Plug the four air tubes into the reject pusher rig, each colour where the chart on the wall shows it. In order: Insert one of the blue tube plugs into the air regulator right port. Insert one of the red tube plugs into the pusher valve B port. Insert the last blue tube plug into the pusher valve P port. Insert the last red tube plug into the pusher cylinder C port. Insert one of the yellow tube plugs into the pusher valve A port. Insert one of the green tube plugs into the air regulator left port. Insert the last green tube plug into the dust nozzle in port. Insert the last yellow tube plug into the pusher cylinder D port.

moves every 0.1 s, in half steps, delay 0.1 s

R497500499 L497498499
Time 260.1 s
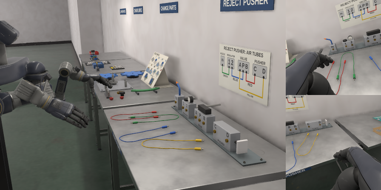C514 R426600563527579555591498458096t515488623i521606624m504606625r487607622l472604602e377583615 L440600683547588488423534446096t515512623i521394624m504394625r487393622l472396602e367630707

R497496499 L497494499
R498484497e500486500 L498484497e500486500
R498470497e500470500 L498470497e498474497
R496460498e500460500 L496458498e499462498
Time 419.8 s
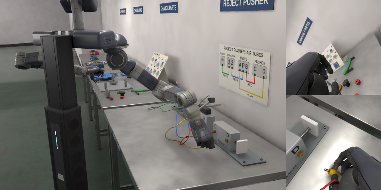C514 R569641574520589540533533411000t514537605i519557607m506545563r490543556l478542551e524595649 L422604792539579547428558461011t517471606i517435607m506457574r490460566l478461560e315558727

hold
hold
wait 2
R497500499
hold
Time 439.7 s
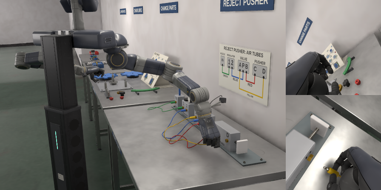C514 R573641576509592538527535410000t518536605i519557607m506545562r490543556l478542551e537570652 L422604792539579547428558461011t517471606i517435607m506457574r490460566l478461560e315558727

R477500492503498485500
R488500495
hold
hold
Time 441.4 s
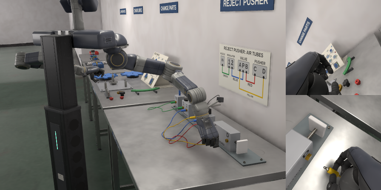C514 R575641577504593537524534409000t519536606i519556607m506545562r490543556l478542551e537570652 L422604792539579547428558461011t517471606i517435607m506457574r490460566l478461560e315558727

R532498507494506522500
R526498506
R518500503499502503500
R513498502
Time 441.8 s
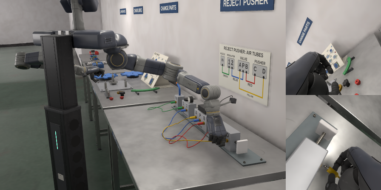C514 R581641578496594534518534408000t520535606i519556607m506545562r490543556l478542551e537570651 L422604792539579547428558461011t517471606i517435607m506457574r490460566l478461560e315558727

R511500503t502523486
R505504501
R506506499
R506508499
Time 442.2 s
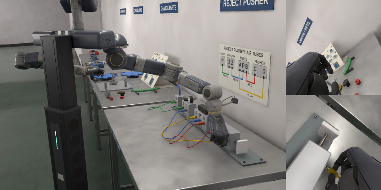C514 R582641578496594534517534408000t520535606i519556607m506545562r490543556l478542551e537571649 L422604792539579547428558461011t517471606i517435607m506457574r490460566l478461560e315558727

R507506500
R508498502
R512492505500500500500
R514492508499504503500
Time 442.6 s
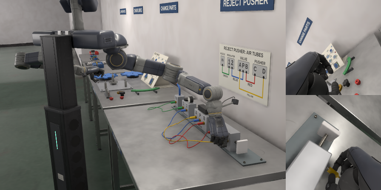C514 R582642578496594534517534407000t520535606i519556607m506545562r490543556l478542551e537571649 L422604792539579547428558461011t517471606i517435607m506457574r490460566l478461560e315558727

R517494509499506503500
hold
hold
hold
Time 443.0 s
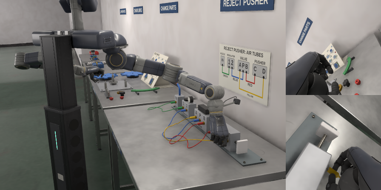C514 R583641578495594533512534407000t519536606i519556607m506545562r490543556l478542551e537571649 L422604792539579547429558461011t517471606i517435607m506457574r490460566l478461560e315558727

R507498505501494495500
R498498501503490494500
R488498500502492496500
R477498497500496496500
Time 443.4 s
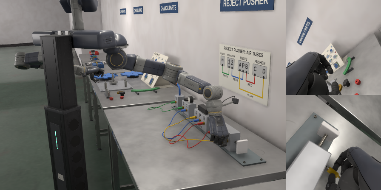C514 R582641578496594534517534408000t520535606i519556607m506545562r490543556l478542551e537571649 L422604792538579547428558461011t517471606i517435607m506457574r490460566l478461560e315558727

R462500490504496486500t501523486e501490513
R453500486508492474500
R453498486507492468500
R458498487506494471500
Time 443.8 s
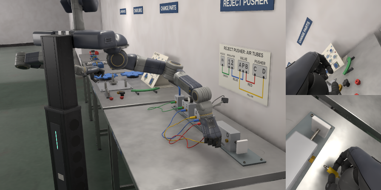C514 R574641577507592537526535410000t520535606i519556607m506545562r490543556l478542551e537569652 L422604792538579547428558461011t517471606i517435607m506457574r490460566l478461560e315558727

R467500491504496479500
R477500492503496485500
R488500495
hold
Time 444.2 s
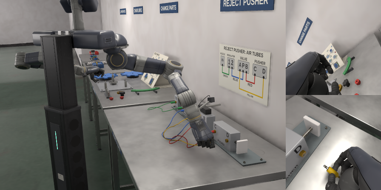C514 R569641575520589540534532412000t520535606i519556607m506545562r490543556l478542551e538569651 L422604792539579547428558461011t517471606i517435607m506457574r490460566l478461560e315558727

R497498499
hold
hold
R513500502499498505500
R526502506496496509500
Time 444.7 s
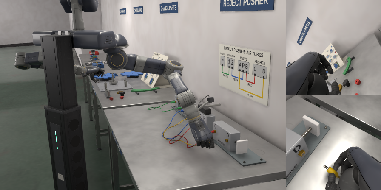C514 R569641575519590540534532412000t520535606i519556607m506545562r490543556l478542551e538569651 L422604792539579547428558461011t517471606i517435607m506457574r490460566l478461560e315558727

R534500508495494515500e500494504
R536500507493492520500
R536500507494492517500
R532500507495494512500
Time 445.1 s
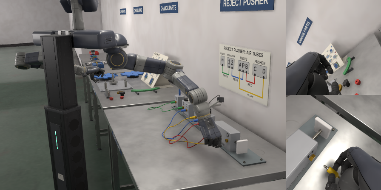C514 R576642577506593537534533412000t520535606i519556607m506545562r490543556l478542551e538568651 L422604792539579547428558461011t517471606i517435607m506457574r490460566l478461560e315558727

R525498507497498506500t500523485
R516498504499500503500
R514498504
R511498503
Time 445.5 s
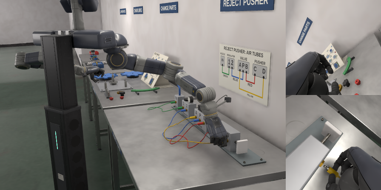C514 R582642578501594535534533412000t519535606i519556607m506545562r490543556l478542551e538569650 L422604792539579547428558461011t517471606i517435607m506457574r490460566l478461560e315558727

R505496501
R501492502
R501490502
R502492503
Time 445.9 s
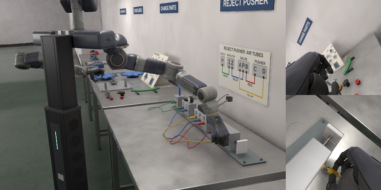C514 R583641578501594535534533412000t519536606i519556607m506545562r490543556l478542551e538569650 L422604792539579547428558461011t517471606i517435607m506457574r490460566l478461560e315558727

R504498502
R508502502500502500500
R509502504500504500500
R509500504499506503500
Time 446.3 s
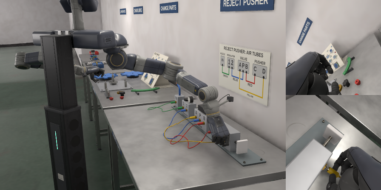C514 R583641578501594535532533411000t518536606i519556607m506545562r490543556l478542551e538569650 L422604792539579547428558461011t517471606i517435607m506457574r490460566l478461560e315558727

R509500504
hold
hold
R498500501501494497500
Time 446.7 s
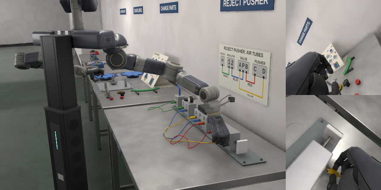C514 R584641578500594535530533411000t517536606i519557607m506545562r490543556l478542551e538569650 L422604792539579547428558461011t517471606i517435607m506457574r490460566l478461560e315558727

R488500500501492495500e502490503
R479500496501494497500
R472498495501496497500
R460498491504502491500
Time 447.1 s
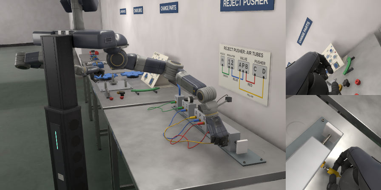C514 R581641578501593536534533412000t517536606i519556607m506545562r490543556l478542551e538568650 L422604792538579547428558461011t517471606i517435607m506457574r490460566l478461560e315558727

R453500486506508483500
R454500487505510481500
R459500489506508483500
R470500492505506488500
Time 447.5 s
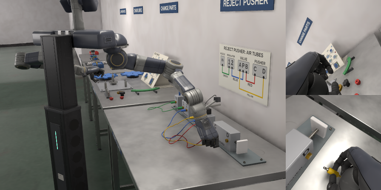C514 R572641576514591539533532411000t517536606i519556607m506545562r490543556l478542551e538568652 L422604792539579547428558461011t517471606i517435607m506457574r490460566l478461560e315558727

R478500494503504494500e502496496
R486498496e502494496
Re502496499
R499500498500500500500
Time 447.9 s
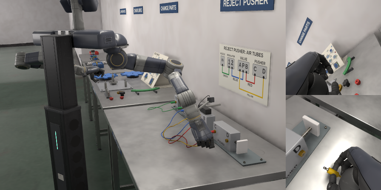C514 R569641575520590540533532411000t517536606i519556607m506545562r490543556l478542551e538567651 L422604792539579547428558461011t517471606i517435607m506457574r490460566l478461560e315558727

hold
hold
hold
R496500493487488501500
R494500485473476502500
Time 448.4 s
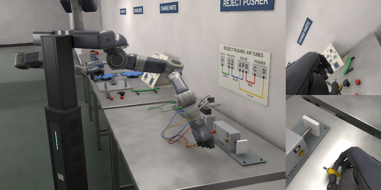C514 R569641575519590539534531411000t517536606i519556607m506545562r490543556l478542551e538567650 L422604792539579547428558461011t517471606i517435607m506457574r490460566l478461560e315558727

R494502481465470504500
R493506479462466506500
R492514477463464508500e475548517
R493522476467466510500e474548510
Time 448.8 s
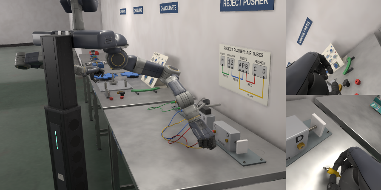C514 R566643569506599513557507418000t517536606i519556607m506545562r490543556l478542551e533578656 L422604792538579547428558461011t517471606i517435607m506457574r490460566l478461560e315558727

R494530481475474509500e475546501
R495538487485484506500e479538496
R497536490492492502500e485526495
R497528495
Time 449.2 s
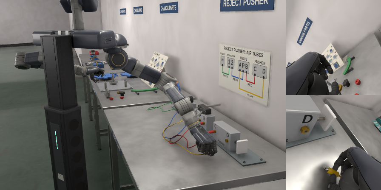C514 R566650565500600501568501427000t517536606i519556607m506545562r490543556l478542551e529585656 L422604792539579547428558461011t517471606i517435607m506457574r490460566l478461560e315558727

R499516498
hold
hold
Rt504522487i506478482
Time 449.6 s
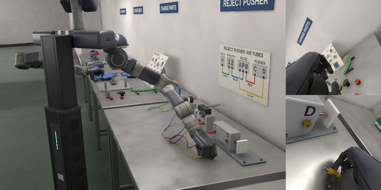C514 R565653565500600500568500427000t517536606i519556607m506545562r490543556l478542551e528587655 L422604792539579547428558461011t517471606i517435607m506457574r490460566l478461560e315558727

Rt502511495i503488493
Rt500499500i500499500
Rt500499500i500501500
Rt500498500i500503500
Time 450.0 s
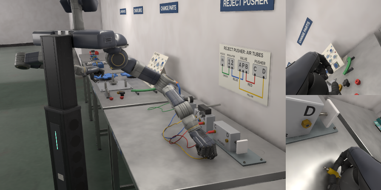C514 R565653565500600500568500427002t517534606i518557608m506545562r490543556l478542551e528587655 L422604792539579547428558461011t517471606i517435607m506457574r490460566l478461560e315558727

Rt500497499i500503499
Rt499494501i499506499m500499503r500499502l500499502
Rt500494501i499506500m500499506r500499504
Rt500498500m500500507r500497505l501498505
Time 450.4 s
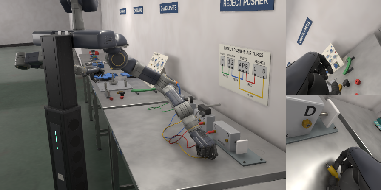C514 R566653565500600500568500427009t517529606i518562607m506544564r490542557l478541552e528587655 L422604792539579547428558461011t517471606i517435607m506457574r490460566l478461560e315558727

Ri500501501m500500506r500499506l500499504
Rm500500506l500500503
R497500499500504500500r500501503l500500503
R498502501500512500500r500500502
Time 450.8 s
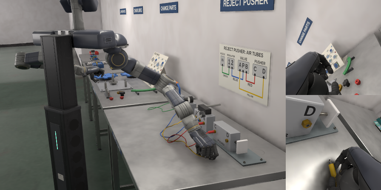C514 R565653565500600500568500427011t517529606i518565608m506544572r490541563l478540557e528587655 L422604792539579547428558461011t517471606i517435607m506457574r490460566l478461560e315558727

R498502501500516500500r500500502
R498504501500516500500
R500504500500512500500l501499501
Ri499501501
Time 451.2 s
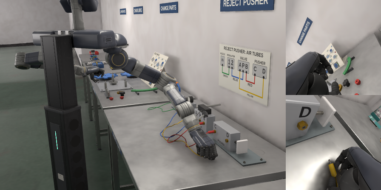C514 R565653565501600500559500419010t517529606i518564607m506544574r490541566l478540559e528585657 L422604792539579547428558461011t517471606i517435607m506457574r490460566l478461560e315558727

hold
hold
hold
R497492499
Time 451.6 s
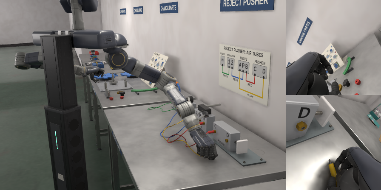C514 R566653565501600500558500419010t517529606i518564607m506544574r490541566l479539559e529585657 L422604792539579547428558461011t517471606i517435607m506457574r490460566l478461560e315558727

R497482499i499502501
R499474498i500501500
R499472498i500499500e511480503
R499476498e510482501
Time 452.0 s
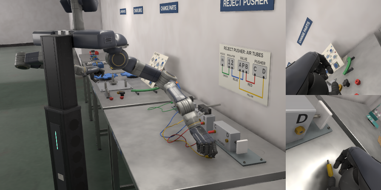C514 R565649566500600500558500419011t517529606i517566608m506544574r490541566l479539559e529583658 L422604792538579547428558461011t517471606i517435607m506457574r490460566l478461560e315558727

R499484498i500499500
R499490498
hold
hold
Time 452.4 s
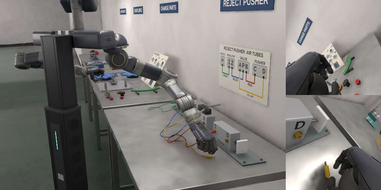C514 R565646566500600500558500419011t517529606i517565608m506544574r490541566l479539559e531581658 L422604792539579547428558461011t517471606i517435607m506457574r490460566l478461560e315558727

hold
R500500500500512500500
R498498501500528500500
R498498501501542502500
R499498503501554502500
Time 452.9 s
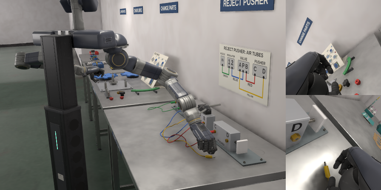C514 R565646566500600500550500413011t517529606i517565608m506544574r490541566l479539559e531578660 L422604792539579547428558461011t517471606i517435607m506457574r490460566l478461560e315558727

R501498502500558500500
R501500502500560500500
R498500501500558500500
R497500499500554500500
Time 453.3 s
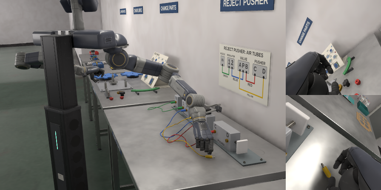C514 R566646567500600501509501400011t517529606i517565608m506544574r490541566l479539559e533574661 L422604792539579547428558461011t517471606i517435607m506457574r490460566l478461560e315558727

R497502499500548500500
R497502499498536501500e504504484
R499500498498524501500
hold
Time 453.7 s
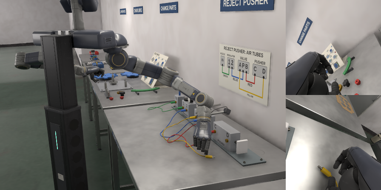C514 R566646567500600500474500403011t517529606i517565608m506544574r490541566l479539560e532578658 L422604792539579547428558461011t517471606i517435607m506457574r490460566l478461560e315558727

R497500499502504499500
hold
hold
R502510496
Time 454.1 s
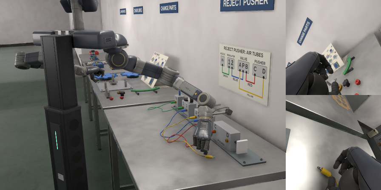C514 R566646567500600500469500405011t517529606i517565608m506544574r490541566l479539560e533577657 L422604792539579547428558461011t517471606i517435607m506457574r490460566l478461560e315558727

R507522492500498500500
R505526493
R502526496
R501520497
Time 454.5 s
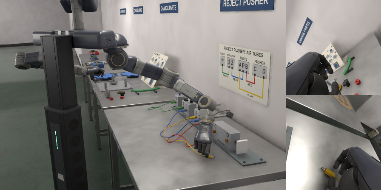C514 R567650566500600500470500405011t517529606i517565608m506544574r490541566l479539560e532580655 L422604792539579547428558461011t517471606i517435607m506457574r490460566l478461560e315558727

R499514498
hold
hold
hold
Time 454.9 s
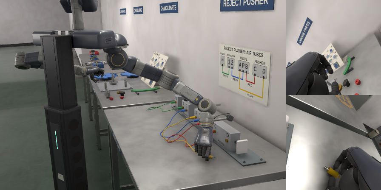C514 R567653565500600500470500405010t517529606i518564607m506544574r490541566l479539560e532581654 L422604792539579547428558461011t517471606i517435607m506457574r490460566l478461560e315558727

Rt500505501i500496501
hold
Rt500504500i500496500
Ri500495500
Rt500502499
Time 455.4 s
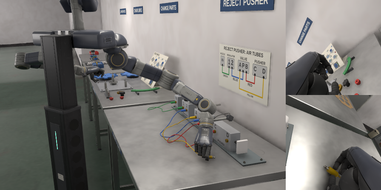C514 R567653565500600500470500405004t517533607i518561608m506544574r490541566l479539560e532581654 L422604792539579547428558461011t517471606i517435607m506457574r490460566l478461560e315558727

Rt500502500i500498501
Rt501507496i501493496m500500499r500500499l500500499
Rt503517490i504484490m500500497r500500497l500500497
Rt504523483i505478483l501500497
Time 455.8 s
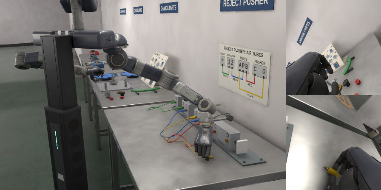C514 R567653565500600500470500405002t517534606i518559607m506544574r490541566l479539559e532581654 L422604792539579547428558461011t517471606i517435607m506457574r490460566l478461560e315558727

Rt503522485i505479485m500500497r500500497
Rt503523486i505478485m500500497r500500497l501501497
Rt503522487m500500497
Rm500500497r500500497l500500498
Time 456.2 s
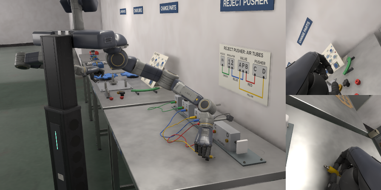C514 R567653565500600500470500405000t518537604i519558606m506544570r490540562l479539556e532581654 L422604792539579547428558461011t517471606i517435607m506457574r490460566l478461560e315558727

R500504500i505477484m500500497r500500497l500500498
hold
Rm500500497r500501498l500501498
R498494501502498499500
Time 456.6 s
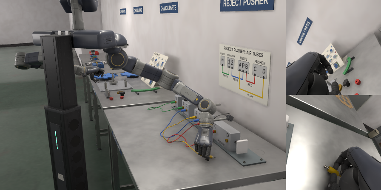C514 R567653566500600500470500405000t518537605i519558607m507544566r490540559l479540553e532581654 L422604792539579547428558461011t517471606i517435607m506457574r490460566l478461560e315558727

R499478503503496498500
R498462504509486495500i505477483m500501498r499501499l500501499e513462515
R493452508517474490500e522438518
R492454514523464484500e525426511
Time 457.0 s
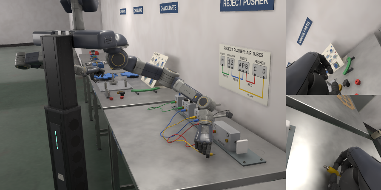C514 R567648567503600505477506403000t517537605i519558607m507544563r490542557l478541551e534573657 L422604792538579547428558461011t517471606i517435607m506457574r490460566l478461560e315558727

R492464518528458480500r500501499e524428498
R493472520528454477500e519448485
R499484519525454474500e515468473
R506496515520460475500
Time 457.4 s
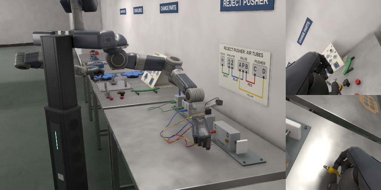C514 R566641572513596525507525403000t517537605i519558607m507545562r490542556l478541551e538563656 L422604792539579547428558461011t517471606i517435607m506457574r490460566l478461560e315558727

R508506509516472479500
R508508507510482485500
R505506501
hold
